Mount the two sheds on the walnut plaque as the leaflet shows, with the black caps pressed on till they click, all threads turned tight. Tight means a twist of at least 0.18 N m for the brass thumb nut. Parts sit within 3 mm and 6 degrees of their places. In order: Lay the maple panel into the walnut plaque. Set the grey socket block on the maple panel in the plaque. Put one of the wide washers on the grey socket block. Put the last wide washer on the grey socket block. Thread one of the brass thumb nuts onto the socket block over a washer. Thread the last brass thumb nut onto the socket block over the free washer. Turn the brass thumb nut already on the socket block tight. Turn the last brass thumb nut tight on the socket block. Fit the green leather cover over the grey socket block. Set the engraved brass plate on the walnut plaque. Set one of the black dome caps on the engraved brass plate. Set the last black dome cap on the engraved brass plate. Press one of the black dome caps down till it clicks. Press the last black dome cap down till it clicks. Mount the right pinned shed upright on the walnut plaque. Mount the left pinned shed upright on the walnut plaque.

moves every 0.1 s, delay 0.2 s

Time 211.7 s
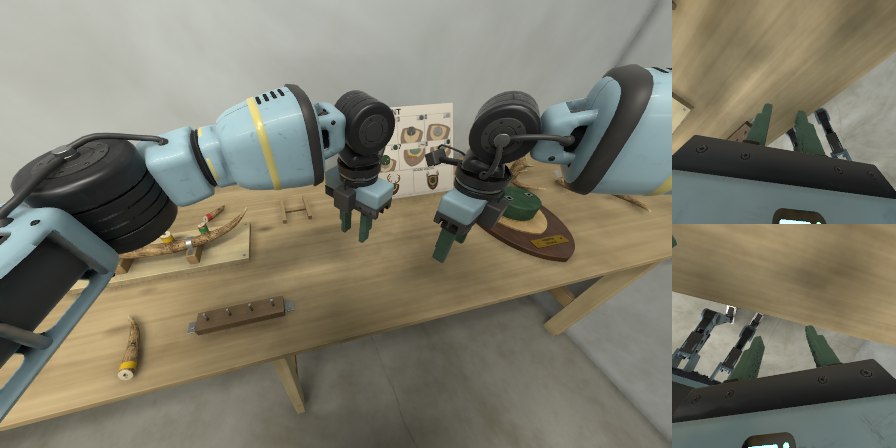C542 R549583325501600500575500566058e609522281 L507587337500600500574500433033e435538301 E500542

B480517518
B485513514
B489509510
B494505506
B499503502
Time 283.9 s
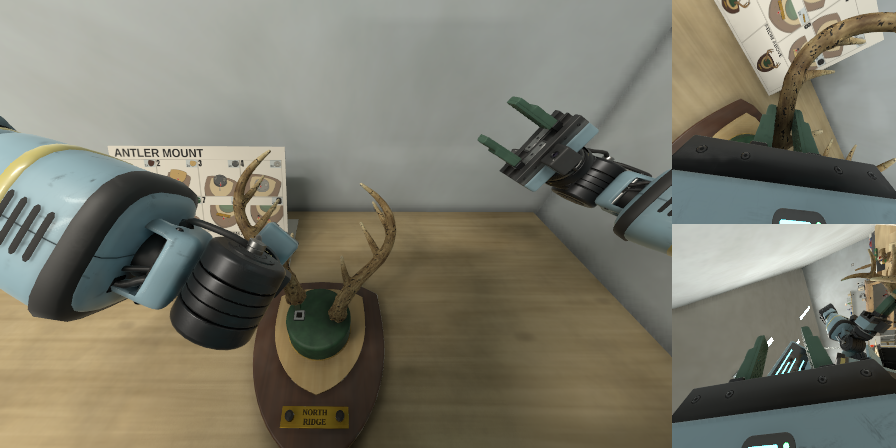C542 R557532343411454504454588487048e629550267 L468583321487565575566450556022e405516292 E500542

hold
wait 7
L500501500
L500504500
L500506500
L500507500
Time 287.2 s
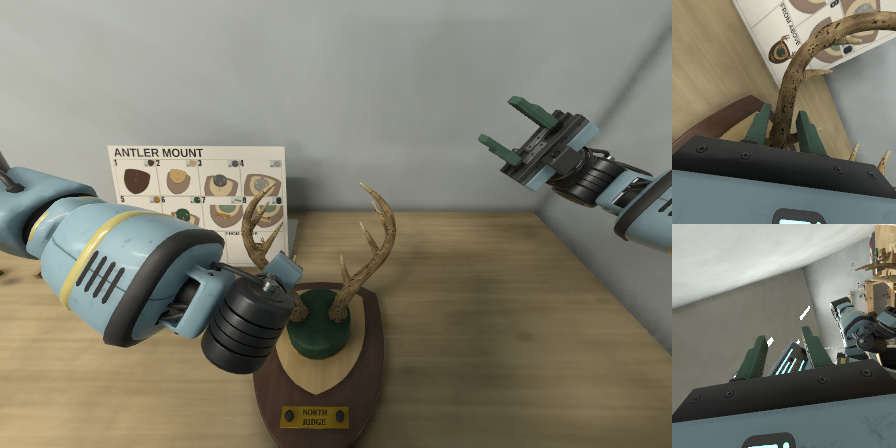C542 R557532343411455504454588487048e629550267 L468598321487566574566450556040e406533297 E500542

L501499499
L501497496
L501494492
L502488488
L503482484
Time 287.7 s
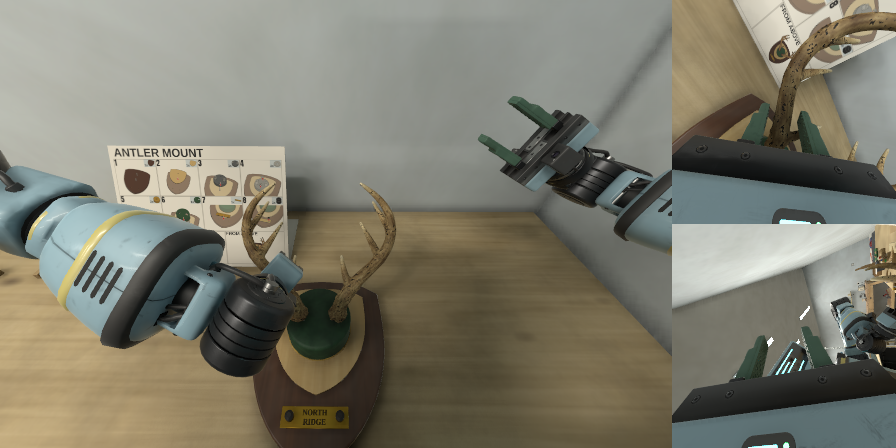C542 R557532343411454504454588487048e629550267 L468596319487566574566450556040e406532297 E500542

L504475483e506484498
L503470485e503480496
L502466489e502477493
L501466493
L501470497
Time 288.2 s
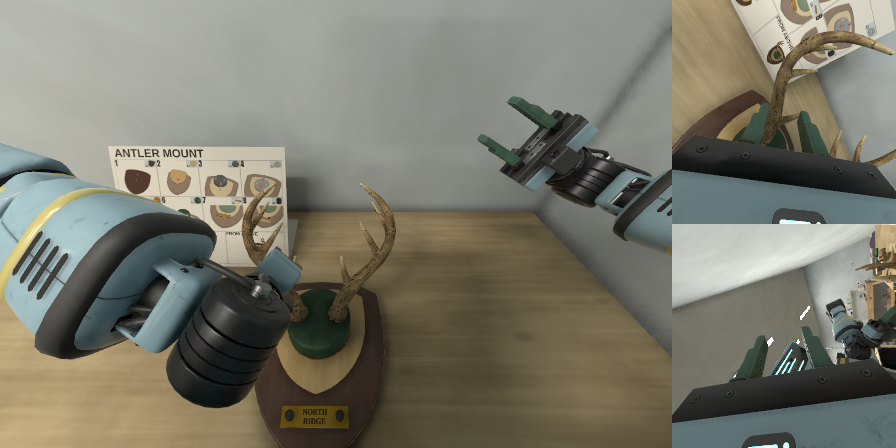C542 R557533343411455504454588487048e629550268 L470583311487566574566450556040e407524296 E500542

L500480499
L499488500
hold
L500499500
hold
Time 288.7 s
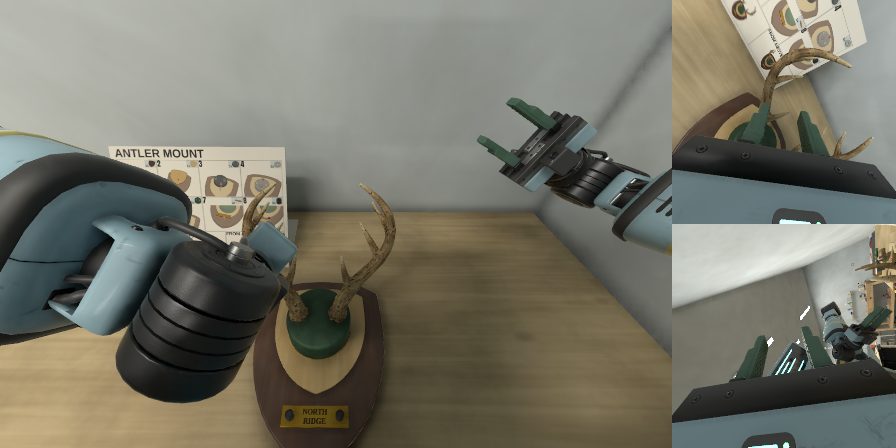C542 R557533343411454504454588487048e629550268 L470573311487566574566450556040e406519293 E500542

hold
hold
hold
L500501501
hold
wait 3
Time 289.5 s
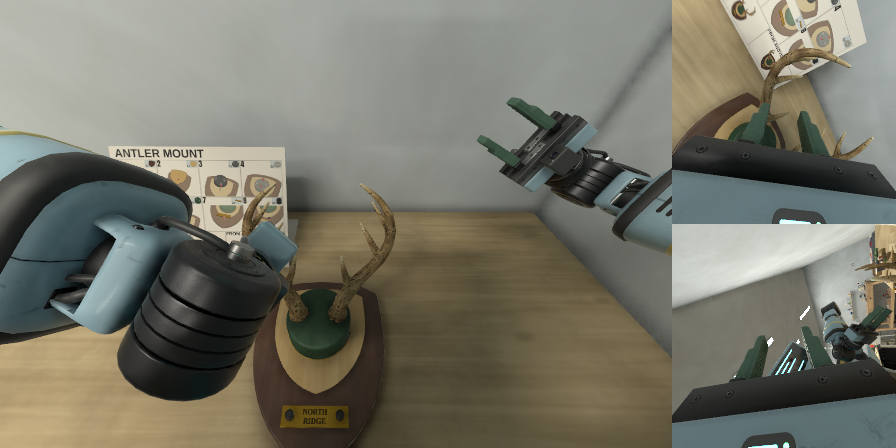C542 R557533343411455504454588487048e629550268 L470573311487566574566450556040e406519293 E500542

hold
hold
hold
hold
hold
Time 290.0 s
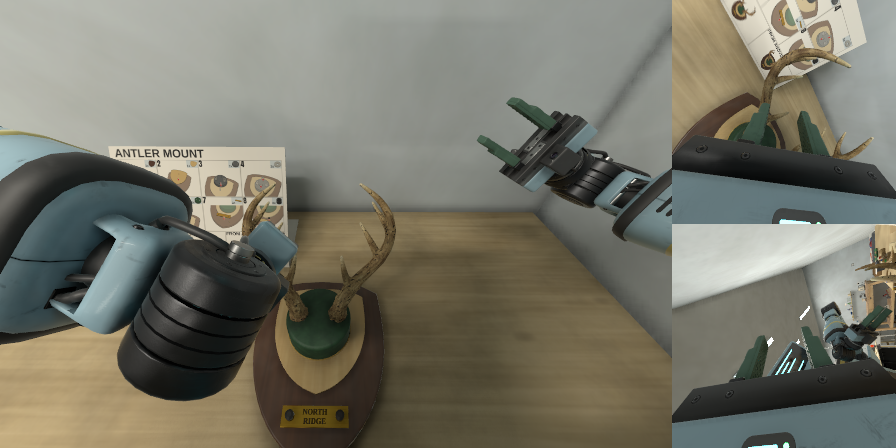C542 R557533343411455504454588487048e629550268 L470573311487566574566450556040e406519293 E500542

hold
hold
hold
hold
hold
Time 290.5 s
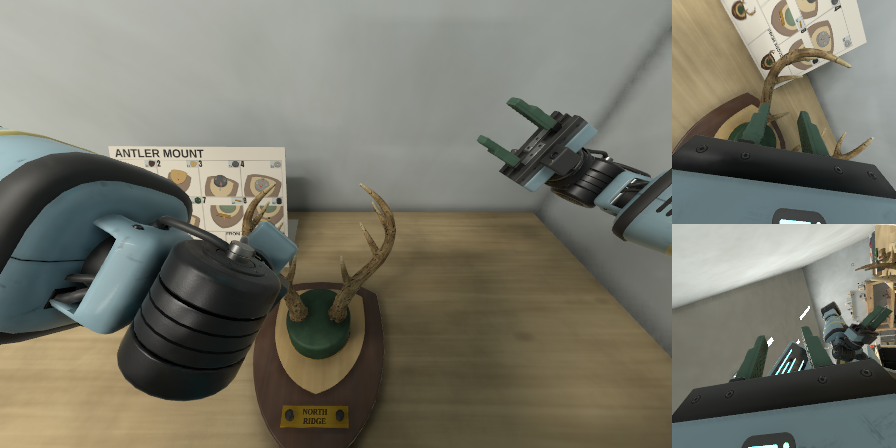C542 R557533343411455504454588487048e629550268 L470573311487566574566450556040e406519293 E500542

done
